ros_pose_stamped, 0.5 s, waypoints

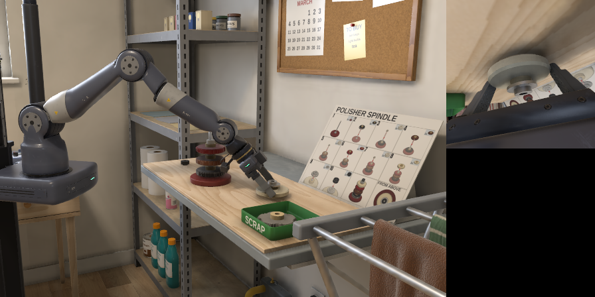R 801 45 877, 65 4 -76, -6 100 0, 97. Base. Camera 950 -1282 1277, -22 95 -21, 97 22 0
pose: {position: {x: 0.8006, y: 0.0455, z: 0.8771}, orientation: {x: -0.029, y: 0.938, z: 0.011, w: 0.346}}
gripper: {position: 0.0971}
base: {forward: 0.0000, left: 0.0000, turn_left: 0.000}

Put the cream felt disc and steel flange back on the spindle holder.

pose: {position: {x: 0.6977, y: 0.0817, z: 1.0357}, orientation: {x: -0.060, y: 0.935, z: 0.022, w: 0.350}}
gripper: {position: 0.0889}
